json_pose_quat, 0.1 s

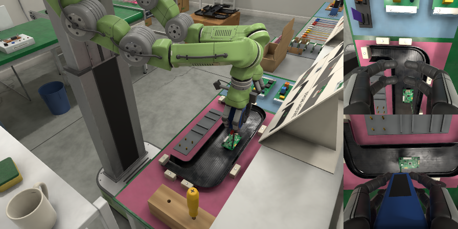R 570 28 923, 1 0 -100, -1 100 0, 35, tips 19 -26 146, 18 25 146, -18 26 146, -18 -25 146. L 510 265 875, 0 0 -100, 100 1 0, 12, tips 18 14 131, 18 -14 131, -18 -14 130, -18 14 130. Base. Camera 798 -567 1477, -50 58 -64, 79 61 -7
{"right": {"position": [0.570, 0.028, 0.923], "rotation": [0.003, -0.003, 1.000, 0.000], "gripper": 0.035, "thumb": [0.019, -0.026, 0.146], "index": [0.018, 0.025, 0.146], "middle": [-0.018, 0.026, 0.146], "ring": [-0.018, -0.025, 0.146]}, "left": {"position": [0.510, 0.265, 0.875], "rotation": [0.000, 0.705, 0.710, 0.000], "gripper": 0.012, "thumb": [0.018, 0.014, 0.131], "index": [0.018, -0.014, 0.131], "middle": [-0.018, -0.014, 0.130], "ring": [-0.018, 0.014, 0.130]}, "base": [0.000, 0.000, 0.000]}

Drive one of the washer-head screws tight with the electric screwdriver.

{"right": {"position": [0.568, 0.028, 0.917], "rotation": [0.000, 0.001, 1.000, 0.000], "gripper": 0.020, "thumb": [0.018, 0.000, 0.136], "index": [0.019, -0.011, 0.129], "middle": [-0.017, -0.011, 0.129], "ring": [-0.017, 0.010, 0.131]}, "left": {"position": [0.511, 0.265, 0.875], "index": [0.018, -0.013, 0.131]}}
